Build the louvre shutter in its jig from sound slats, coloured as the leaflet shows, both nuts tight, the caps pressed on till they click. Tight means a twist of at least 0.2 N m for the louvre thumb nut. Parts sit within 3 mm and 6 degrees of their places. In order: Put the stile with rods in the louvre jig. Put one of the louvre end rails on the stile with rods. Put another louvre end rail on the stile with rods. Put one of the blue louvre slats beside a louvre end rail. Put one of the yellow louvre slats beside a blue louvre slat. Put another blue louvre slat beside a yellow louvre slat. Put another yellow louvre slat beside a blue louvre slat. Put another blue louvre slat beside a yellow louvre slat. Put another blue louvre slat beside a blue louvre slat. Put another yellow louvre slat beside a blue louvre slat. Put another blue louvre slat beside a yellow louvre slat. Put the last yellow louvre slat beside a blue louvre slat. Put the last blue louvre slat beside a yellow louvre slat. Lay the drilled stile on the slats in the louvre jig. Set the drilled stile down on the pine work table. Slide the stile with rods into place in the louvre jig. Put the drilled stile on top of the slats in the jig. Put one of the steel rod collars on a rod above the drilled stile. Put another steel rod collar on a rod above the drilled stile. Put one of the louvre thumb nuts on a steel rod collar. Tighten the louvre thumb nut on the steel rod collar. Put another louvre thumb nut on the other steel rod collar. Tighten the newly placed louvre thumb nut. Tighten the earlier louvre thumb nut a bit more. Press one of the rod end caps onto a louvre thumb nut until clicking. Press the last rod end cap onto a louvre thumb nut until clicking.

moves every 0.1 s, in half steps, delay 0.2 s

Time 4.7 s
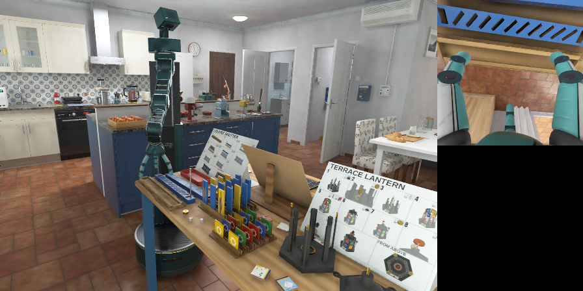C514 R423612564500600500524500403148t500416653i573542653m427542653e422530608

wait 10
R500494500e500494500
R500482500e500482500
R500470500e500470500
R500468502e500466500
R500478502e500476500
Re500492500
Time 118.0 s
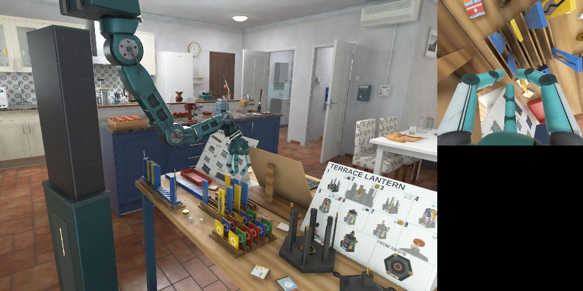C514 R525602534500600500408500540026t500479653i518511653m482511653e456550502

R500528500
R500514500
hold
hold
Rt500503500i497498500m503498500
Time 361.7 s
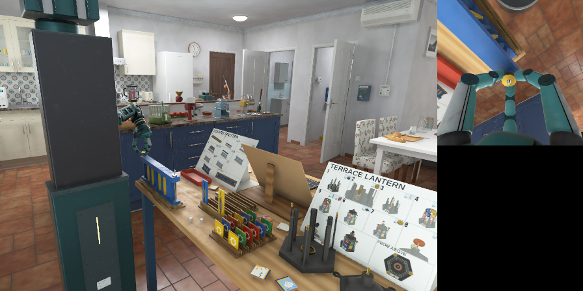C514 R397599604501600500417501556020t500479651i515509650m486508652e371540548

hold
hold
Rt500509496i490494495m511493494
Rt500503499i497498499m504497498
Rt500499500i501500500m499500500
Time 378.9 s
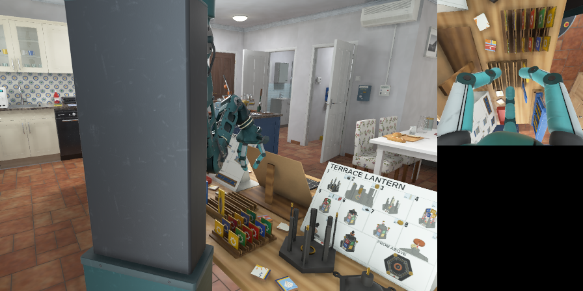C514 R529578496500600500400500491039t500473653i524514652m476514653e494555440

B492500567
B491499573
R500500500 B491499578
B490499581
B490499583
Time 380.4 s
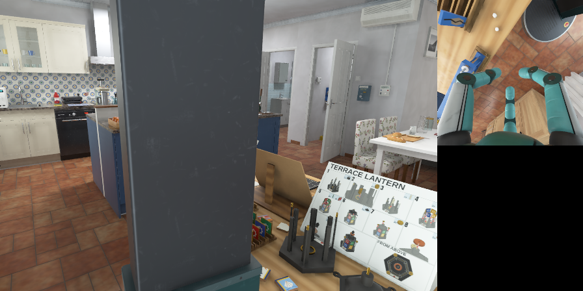C514 R448578490500600500431500428039t500473653i524514652m476514653e458555425

R504500500 B502500503
R502500500 B508500503
B515500506
B521500508
B527500511
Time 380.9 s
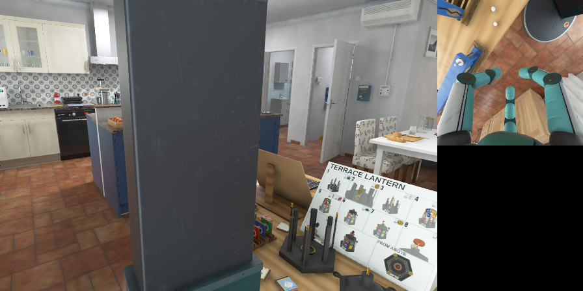C514 R445578491500600500433500426039t500473653i524514652m476514653e456555427

B533500515
B539501518
B544501521
B549501522
B554501523
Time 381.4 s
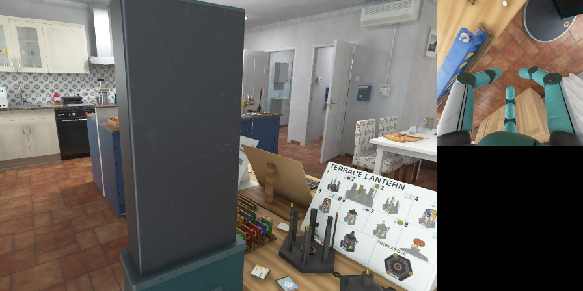C514 R429578504500600500437500422039t500473653i524514652m476514653e444555441

B559501526
B563501528
B566502531
B569502533
R496500500 B571502532
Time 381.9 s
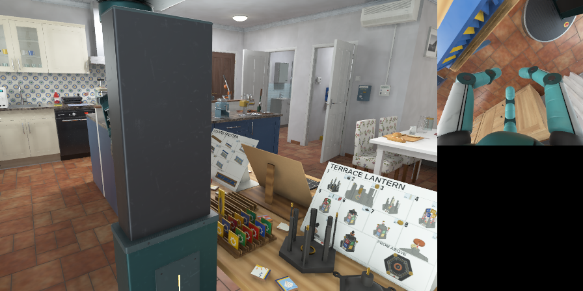C514 R400578526500600500445500416039t500473653i524514652m476514653e421555464

B573502532
B575502534
B576503535
B576503535
B576502533
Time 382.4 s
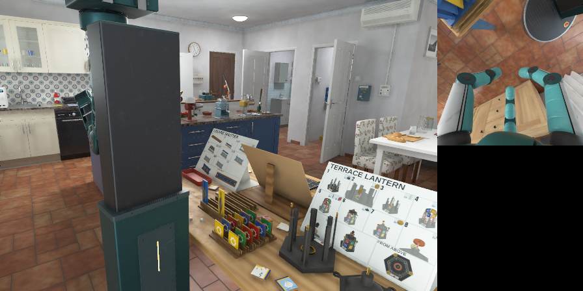C514 R361578547500600500456500410039t500473653i524514652m476514653e390555489

B575502532
B574502534
B572503534
B570502531
B567502529
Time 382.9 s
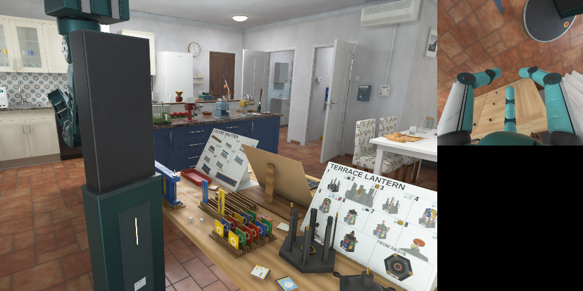C514 R320578564500600500468500405039t500473653i524514652m476514653e356555510

B563502527
B560502527
B555502524
B551501522
B546501520
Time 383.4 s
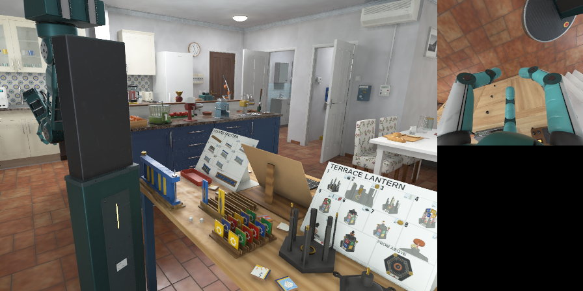C514 R284578574500600500478500403039t500473653i524514652m476514653e326555524

B541501518
R504500500 B534501516
B528501512
R504498498 B522501509
B517501506
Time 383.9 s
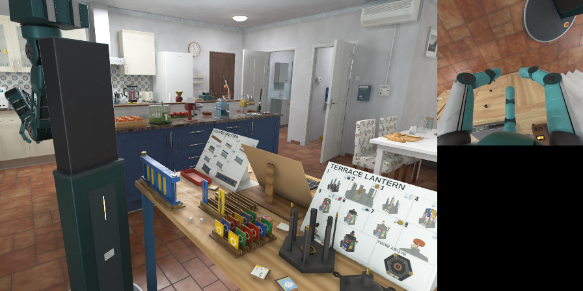C514 R261578579500600500484500401039t500473653i524514652m476514653e306555531

B510501504
B504500502
B503500498
B507500492
B512500484
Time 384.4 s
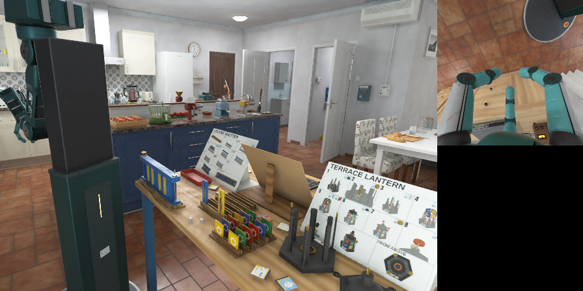C514 R256578580500600500485500401039t500473653i524514652m476514653e301555533

B517500475
B523500467
R498502504 B528499460
B532499453
R502500502 B536499448
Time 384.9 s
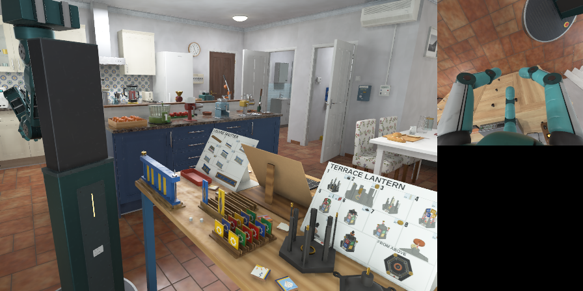C514 R255578593500600500476500403039t500473653i524514652m476514653e295555542

B540498442
R500500504500502500500 B544497435
B548497430
R500502504 B551496428
B554496423
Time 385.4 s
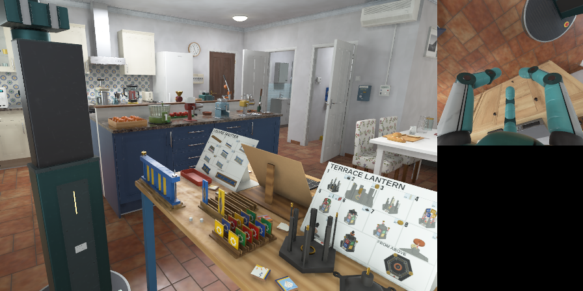C514 R256578621500600500456500410039t500473653i524514652m476514653e285555563

B557495420
B559495418
B561495416
B562495416
B563494414
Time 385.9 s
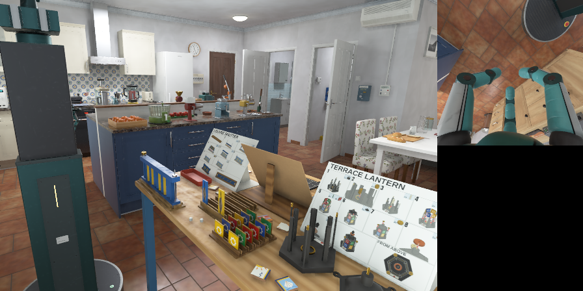C514 R268578659500600500432500427039t500473653i524514652m476514653e279555595

B564494412
B564494414
B564494415
B563494416
B562494417
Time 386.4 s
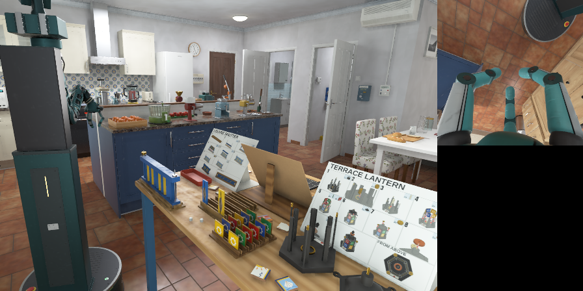C514 R294578696500600500412500452039t500473653i524514652m476514653e284555631

B560494419
B558495422
B556495426
B554495429
B551496432
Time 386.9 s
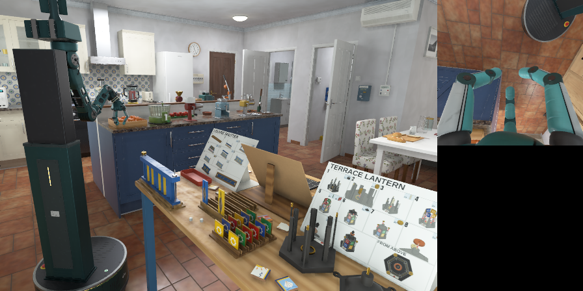C514 R327578721500600500402500481039t500473653i524514652m476514653e298555663

B548496438
B544497442
B540497447
B536497453
R498498498 B532498460
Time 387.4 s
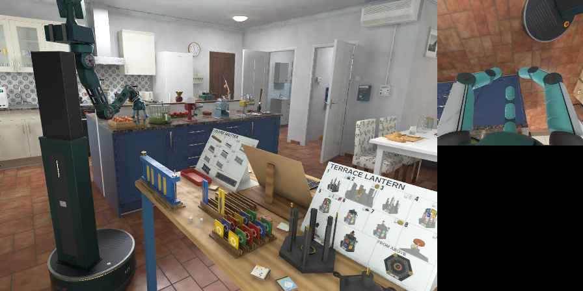C514 R358578734500600500400500505039t500473653i524514652m476514653e316555683

B527498468
B522498474
B517499480
B513499487
R496500498500498500500 B508499492
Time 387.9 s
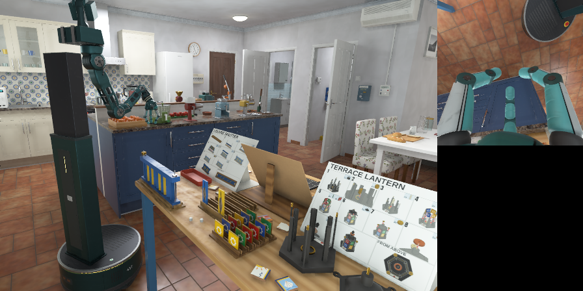C514 R376578737500600500402500517039t500473653i524514652m476514653e327555693

hold
B502499498
B505499496
R500498500 B509499495
B513499495
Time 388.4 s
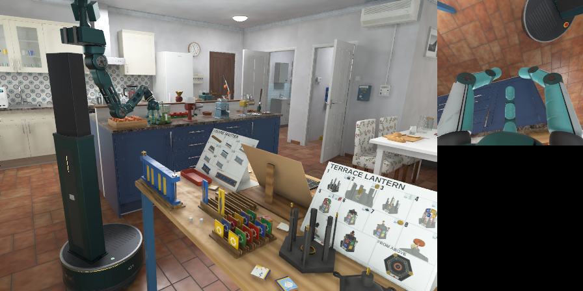C514 R378578738500600500402500518039t500473653i524514652m476514653e329555695

B517499496
B520499496
B524499497
B528499497
B531500498
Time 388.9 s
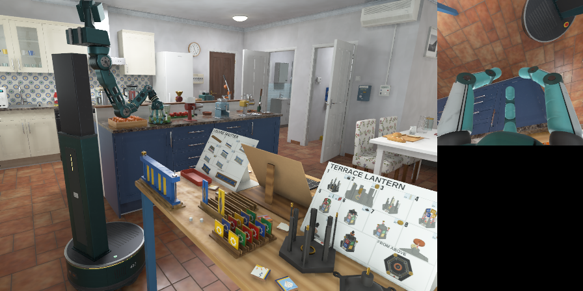C514 R386578743500600500403500522039t500473653i524514652m476514653e336555702

B534500498
B538500495
B542500493
B545500492
B547501490
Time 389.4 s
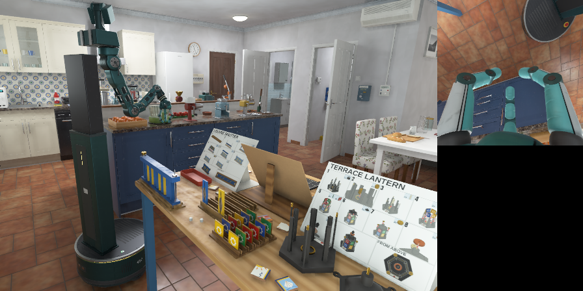C514 R400578755500600500404500527039t500473653i524514652m476514653e348555716

B550501488
B553501484
B556500481
B559500479
B562500478
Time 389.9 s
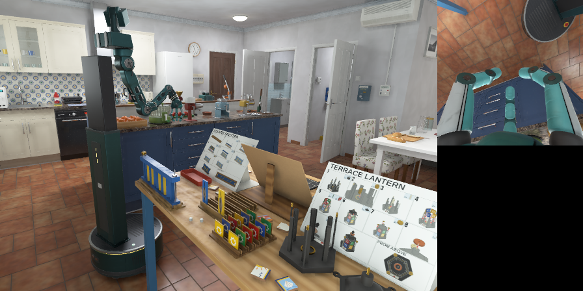C514 R421578772500600500406500533039t500473653i524514652m476514653e366555736

B564500477
B566500475
B567500473
B569499471
B571499470
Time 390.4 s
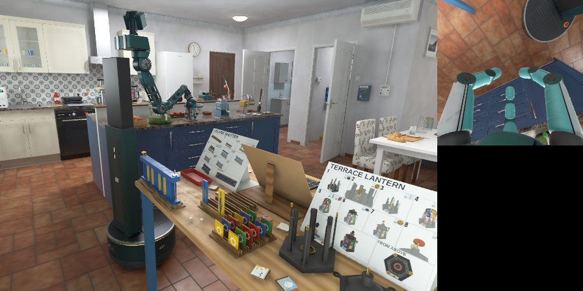C514 R448578791500600500409500541039t500473653i524514652m476514653e391555760

R502500498 B573499470
B575499470
B576498469
B576498469
B577498470
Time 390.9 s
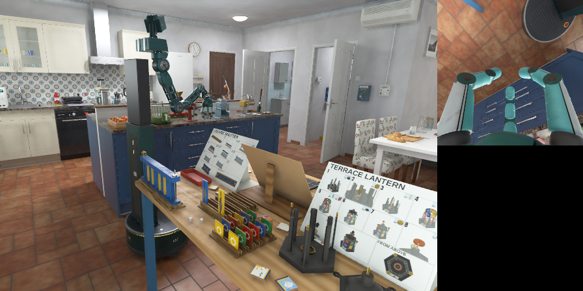C514 R483578807500600500414500550039t500473653i524514652m476514653e422555783

B578498470
B579498469
B579498469
B579498470
B579498470
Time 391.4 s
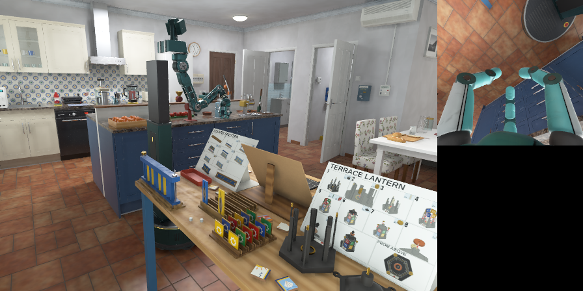C514 R520578821500600500420500560039t500473653i524514652m476514653e458555803

B579498470
B578498469
B578498470
B577498470
B576498471
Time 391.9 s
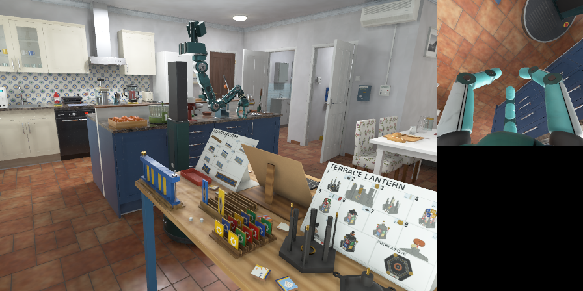C514 R560578831500600500427500568039t500473653i524514652m476514653e496555821

B575498471
B574498472
B572498472
B570498473
B568498474
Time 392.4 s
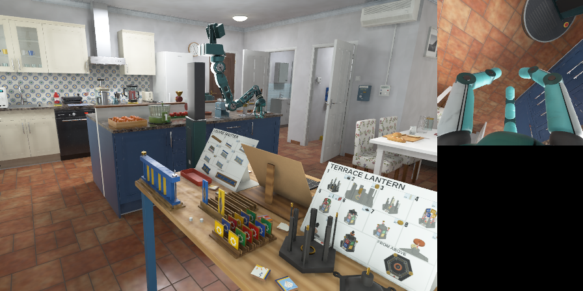C514 R598578836500600500434500576039t500473653i524514652m476514653e533555833

B566498475
B565498476
B563498477
B560499479
B557499480
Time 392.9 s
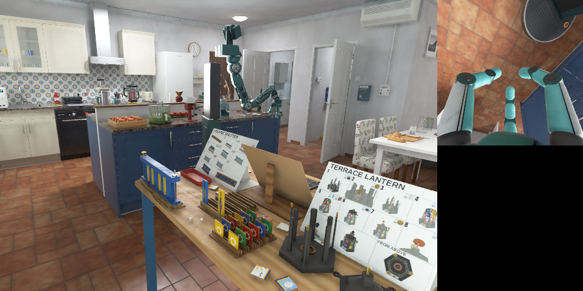C514 R632578837500600500442500581039t500473653i524514652m476514653e567555840

R498500500 B554499479
B551499479
B549499481
B546499483
R500500500 B543499484
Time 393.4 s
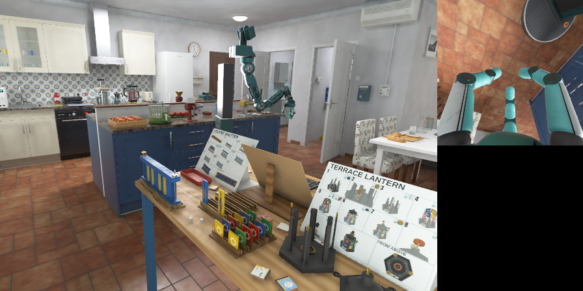C514 R660578836500600500448500585039t500473653i524514652m476514653e595555844

B539499486
B536499487
B533499488
B529499490
B525499492
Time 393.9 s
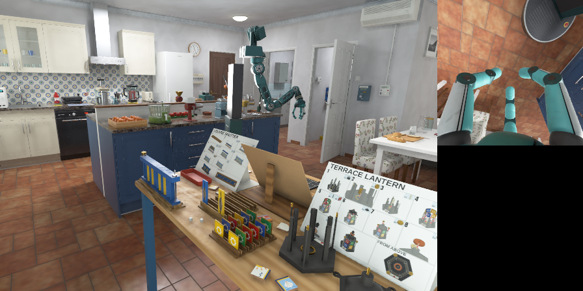C514 R680578834500600500453500588039t500473653i524514652m476514653e615555845

B522500493
B519500494
B515500494
B510500494
B507500495
